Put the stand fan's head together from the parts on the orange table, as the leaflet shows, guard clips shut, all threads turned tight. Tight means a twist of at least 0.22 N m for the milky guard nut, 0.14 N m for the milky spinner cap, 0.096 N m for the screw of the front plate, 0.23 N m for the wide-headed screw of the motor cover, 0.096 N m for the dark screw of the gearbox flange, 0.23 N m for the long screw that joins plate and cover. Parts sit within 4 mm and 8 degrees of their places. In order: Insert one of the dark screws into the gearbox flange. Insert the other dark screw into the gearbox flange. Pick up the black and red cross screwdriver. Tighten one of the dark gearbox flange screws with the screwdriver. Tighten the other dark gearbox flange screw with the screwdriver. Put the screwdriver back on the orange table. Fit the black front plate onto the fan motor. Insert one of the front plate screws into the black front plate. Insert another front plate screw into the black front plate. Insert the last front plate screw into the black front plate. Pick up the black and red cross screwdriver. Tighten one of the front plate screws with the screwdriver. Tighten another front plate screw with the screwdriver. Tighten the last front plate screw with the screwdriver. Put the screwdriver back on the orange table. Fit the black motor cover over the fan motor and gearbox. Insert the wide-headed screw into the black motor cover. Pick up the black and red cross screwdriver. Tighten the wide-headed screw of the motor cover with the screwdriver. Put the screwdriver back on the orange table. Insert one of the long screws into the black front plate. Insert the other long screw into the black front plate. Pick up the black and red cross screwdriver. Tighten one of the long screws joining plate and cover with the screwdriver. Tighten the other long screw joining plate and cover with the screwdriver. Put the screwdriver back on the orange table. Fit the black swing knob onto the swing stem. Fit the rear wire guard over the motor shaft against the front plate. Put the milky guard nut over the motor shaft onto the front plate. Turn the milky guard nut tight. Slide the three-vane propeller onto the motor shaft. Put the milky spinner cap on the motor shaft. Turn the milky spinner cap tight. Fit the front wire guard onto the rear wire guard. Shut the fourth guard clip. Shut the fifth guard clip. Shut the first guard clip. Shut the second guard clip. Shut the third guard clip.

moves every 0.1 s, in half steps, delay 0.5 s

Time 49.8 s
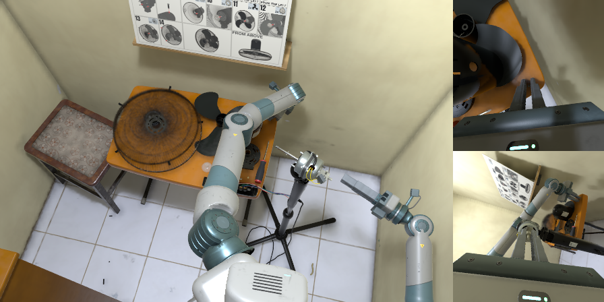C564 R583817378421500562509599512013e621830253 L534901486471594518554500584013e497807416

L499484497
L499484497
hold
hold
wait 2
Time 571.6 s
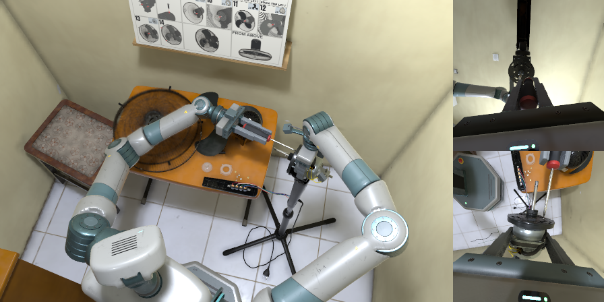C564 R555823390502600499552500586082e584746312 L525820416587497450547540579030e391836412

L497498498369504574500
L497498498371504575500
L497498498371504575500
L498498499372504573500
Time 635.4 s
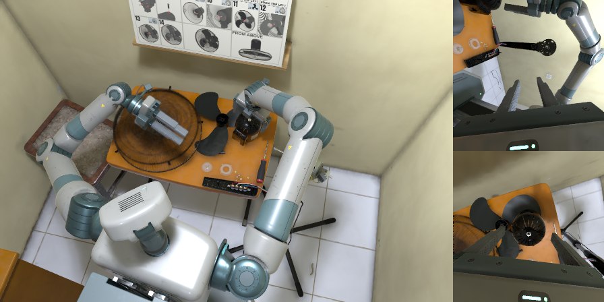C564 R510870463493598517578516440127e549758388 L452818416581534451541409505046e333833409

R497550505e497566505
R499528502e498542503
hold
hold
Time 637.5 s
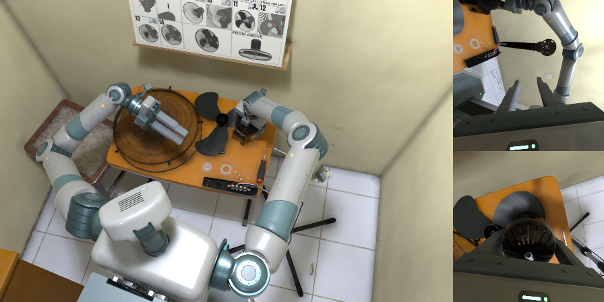C564 R509889466492598517578517440108e551780390 L452818416581534451541409505046e333833408

R508414479 L643460467484470570495e665410632
R507400474 L648462467489462571500
R505390465 L644464465493454571496
R520390456499498502500 L640470465501446567500
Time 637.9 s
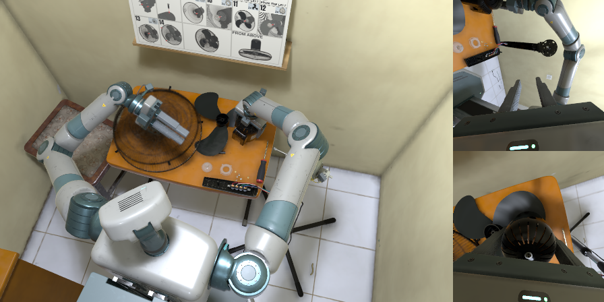C564 R508887466492598518578517440108e551778389 L456816415578539452549413509037e337830414

R543396449500492504500 L637474465509440562500
R580414444502486508500 L633480465516438554500
R613436441504480512500 L628484465521436546500
R636452437507476516500e630504390 L620488466525434539500
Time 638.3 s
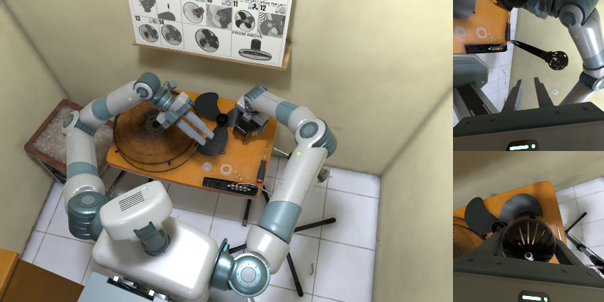C564 R510873463492598518578517440108e556767386 L479811410566564460575438525028e364815433

R645462435511476516500 L614492468530432531497
R646462433514476516500 L609494469535432524497
R646462433517478515500 L602496469539434517500e677370436
R645462430519478514500 L596502475541436509500e662374422
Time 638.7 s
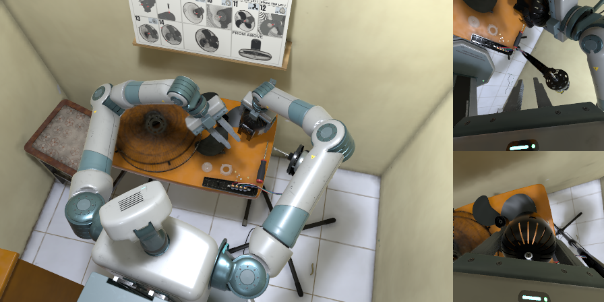C564 R519858455488598519581520445108e569758376 L500808405551584483579462547028e397792442

R643462429522478514500 L592514482541440502500e641378414
R641462425526480511500 L574536499532456498500e604426431
R640460423529482511500 L553554517520474498500
R637458420532482508500 L527550524
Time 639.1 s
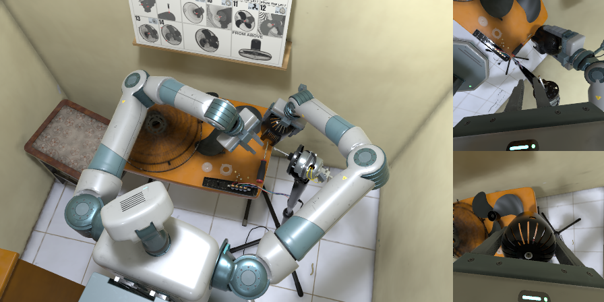C564 R543853444477595523585531458108e589761355 L518807400537592515564463567025e428772436

R634458418534482507500 L512532519504496498500
R632456413537482504500
R630454405540482504500
R625450399546480503500
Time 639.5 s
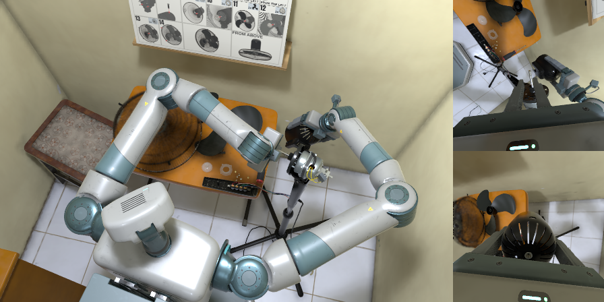C564 R565847433467589532586542472108e604767330 L531812399528587541546451574025e446757425

R617448392549480500500
R601444384554478496500
R586438374561474493500
R558432366567470490500
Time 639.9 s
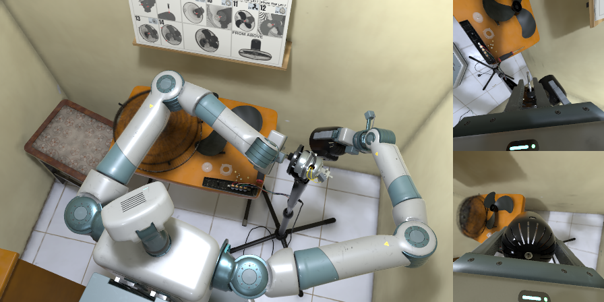C564 R589840418459579546587550493108e610774305 L533816401528586543544449574025e447759424

R529426360575466490500
R490422364578464492500
R458418370580464493500e460512376 Le503504499
R430420381580466496500e457518391
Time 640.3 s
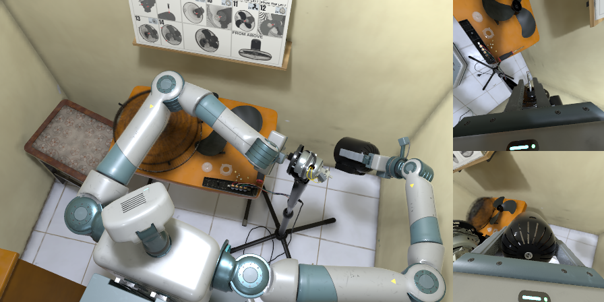C564 R604833402454565560587548514108e610780280 L533816401528586542544449574025e447759425

R412422391579468498500
R404444405574472499500
R404472419566476501500
R418512442546484503500
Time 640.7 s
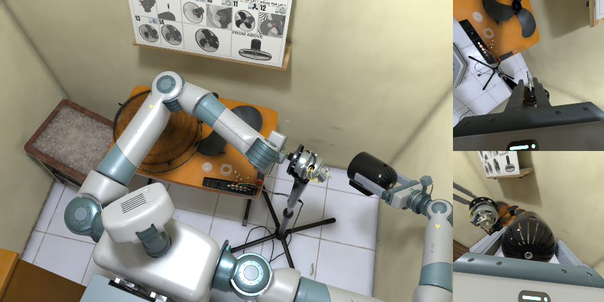C564 R605821381444540572583531546108e604782256 L533816401528586542544449574025e447759425

R435546464
R458550483
R476534492
R488514497501498498500
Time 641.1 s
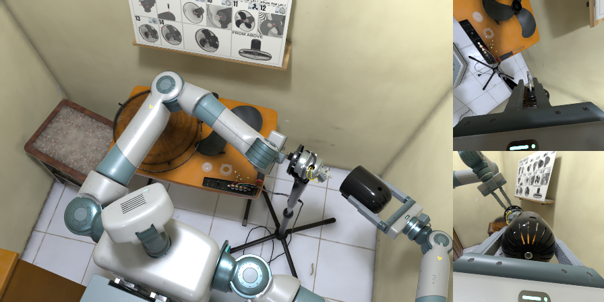C564 R592812365433511574575506566108e598785242 L533816401528586542544449574025e447759425

hold
hold
hold
hold
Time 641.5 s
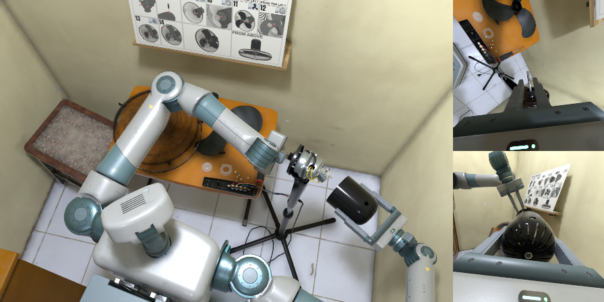C564 R585819361431502572572500569108e597786240 L533816401528586542544449574025e447759425

hold
L496498500
R493496500 L493498500
hold
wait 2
